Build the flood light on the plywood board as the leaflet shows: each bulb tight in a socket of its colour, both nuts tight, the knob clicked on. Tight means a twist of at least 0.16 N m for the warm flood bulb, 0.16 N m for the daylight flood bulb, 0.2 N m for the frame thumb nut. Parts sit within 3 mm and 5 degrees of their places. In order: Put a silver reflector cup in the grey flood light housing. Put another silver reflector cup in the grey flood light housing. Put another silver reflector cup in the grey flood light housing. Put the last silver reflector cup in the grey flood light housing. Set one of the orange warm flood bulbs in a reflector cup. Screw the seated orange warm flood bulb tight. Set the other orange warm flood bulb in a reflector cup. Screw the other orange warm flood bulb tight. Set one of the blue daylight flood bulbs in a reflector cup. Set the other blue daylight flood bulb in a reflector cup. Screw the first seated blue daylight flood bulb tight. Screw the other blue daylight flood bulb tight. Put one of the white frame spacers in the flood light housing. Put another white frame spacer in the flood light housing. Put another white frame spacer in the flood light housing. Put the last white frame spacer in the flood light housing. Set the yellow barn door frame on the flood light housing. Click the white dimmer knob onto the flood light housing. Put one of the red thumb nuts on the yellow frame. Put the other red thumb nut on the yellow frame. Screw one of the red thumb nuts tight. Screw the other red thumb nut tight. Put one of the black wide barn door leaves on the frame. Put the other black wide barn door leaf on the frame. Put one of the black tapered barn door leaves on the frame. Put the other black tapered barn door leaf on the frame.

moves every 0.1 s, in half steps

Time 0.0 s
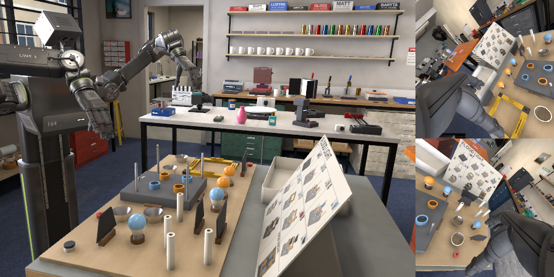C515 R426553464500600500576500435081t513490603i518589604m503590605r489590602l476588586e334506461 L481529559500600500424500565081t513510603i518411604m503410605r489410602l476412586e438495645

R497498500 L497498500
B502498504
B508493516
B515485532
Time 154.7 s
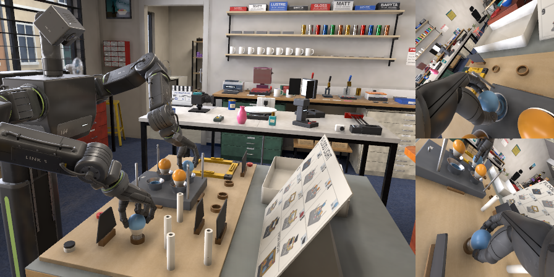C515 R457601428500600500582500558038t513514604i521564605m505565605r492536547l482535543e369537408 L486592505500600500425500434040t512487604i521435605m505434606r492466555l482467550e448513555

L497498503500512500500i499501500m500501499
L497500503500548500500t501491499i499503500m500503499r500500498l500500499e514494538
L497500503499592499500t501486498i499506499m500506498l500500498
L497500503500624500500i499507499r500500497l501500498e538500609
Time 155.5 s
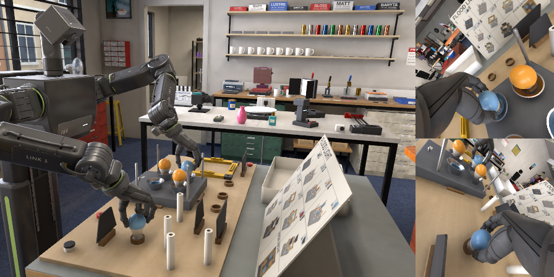C515 R458601428500600500582500558038t513514604i521564605m505565605r492536547l482535543e369537408 L486592505499600501405499531038t513486605i520436605m505436606r492466552l483467547e455515580

L496500504499640501500
L496500504497630500500t499486498r500500498l500500498e506524558
L500498503494618500500
L500498503496610499500
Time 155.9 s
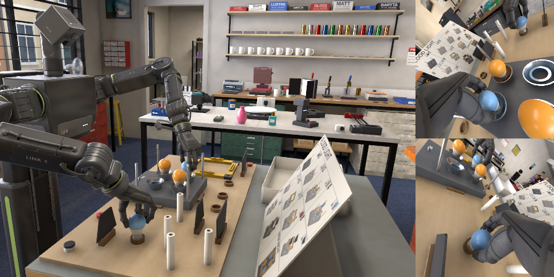C515 R458601428500600500582500558038t513514604i521564605m505565605r492536547l482535543e369537408 L485592505500600502452498588037t511485605i520436605m505435606r492466549l482467545e456518592

L501498501497614500500m501508498r500499498l500499499
L500498503497622500500e518612492
L500498503497632503500
L499498501496636504500
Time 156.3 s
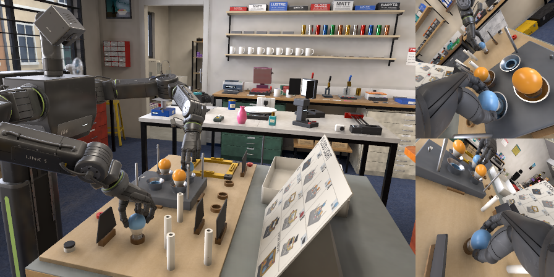C515 R457601428500600500582500558038t513514604i521564605m505565605r492536547l482535543e369537408 L486592505501600502508498600037t512486605i521436605m505435606r492466548l482466544e459535593

L496498502496604504500
L496498502t499486497r499499499l500499499
hold
hold
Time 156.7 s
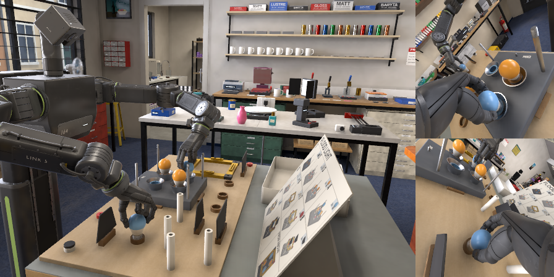C515 R458601428500600500582500558038t513514604i521564605m505565605r492536547l482535543e369537408 L486592505500600500559501581037t513486605i521436605m505436606r491465547l482465543e460542584

hold
hold
Lt500492499i499503499m500504499
L497498503500492500500t500499500i500501500m500501500
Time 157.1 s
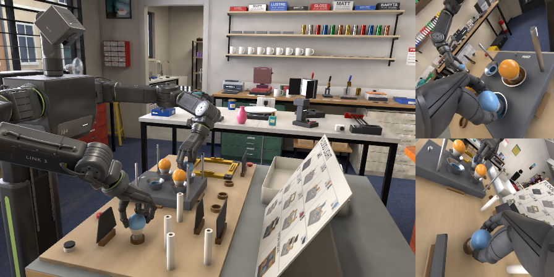C515 R458601428500600500582500558038t513514604i521564605m505565605r492536547l482535543e369537408 L486592505500600500559500581038t512486605i521436605m505436606r491465547l482465543e460542583

L499498501500458500500t500501500i500499500m500499500e501484537
Rt503516498m499492498 L500498503501418499500t500501500i500498500m500498500
L499498504499390499500t500501500i500497500m500497500e497444571
L496498504499380499500t501502500i500497500m500497500
